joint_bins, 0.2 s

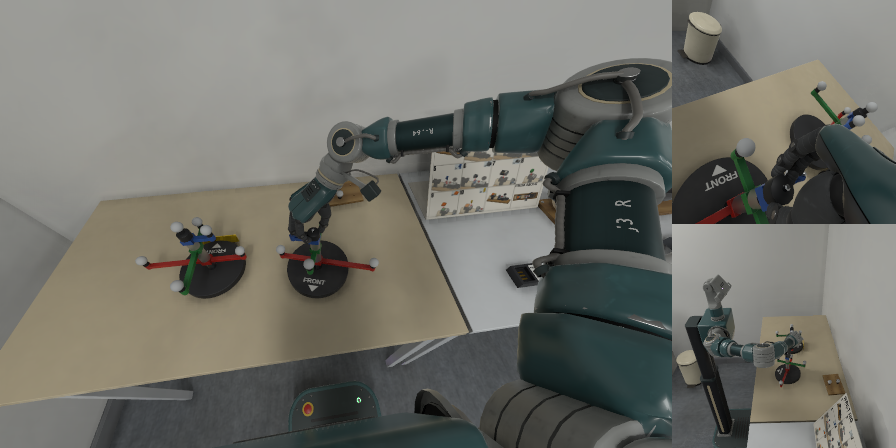R joints 108 36 -118 103 -45 50 114, 451 -5 188, 0 -2 -100, -34 94 -2, 22, tips 13 27 124, 24 64 125, 6 64 125, -10 43 56, -22 42 51. Torso joints 795. Base. Head -8 52. Camera 130 -14 630, 61 -8 -79, -14 -99 0

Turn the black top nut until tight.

150 129 102 149 109 84 190 17 128 128 128 128 128 128 128 128 128 128 128 128 128 128 128 128 128 128 128 128 128
